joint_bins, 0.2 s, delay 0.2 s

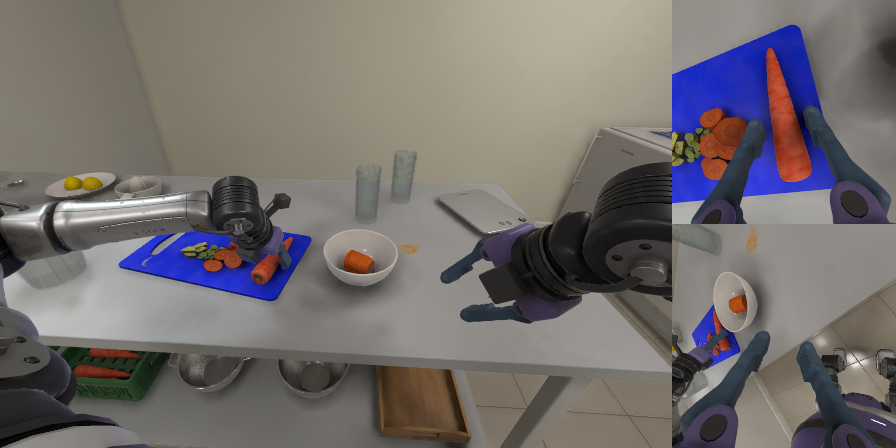R joints 78 16 -67 111 -112 83 -62, 438 64 1048, 30 49 -82, -39 -73 -57, 36. L joints 39 82 -44 126 -126 80 60, 444 438 934, 44 23 -87, 31 -95 -10, 49. Torso joints 219. Camera 114 50 1330, 70 47 -54, 56 -83 0

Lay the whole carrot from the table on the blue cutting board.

128 128 128 128 128 128 128 92 144 127 142 132 147 151 123 126 128
